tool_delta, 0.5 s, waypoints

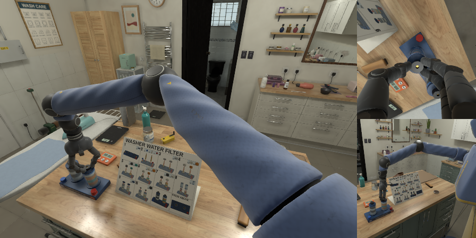R -459 621 581, -1 100 0, -84 -1 -54, 20, tips 0 -22 175, 15 19 176, -15 20 177. Base. Camera 780, 0 51 86, 100 0 0

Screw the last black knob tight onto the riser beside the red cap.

R498501500500500501507t500497500i500504500m500503500 B500500500
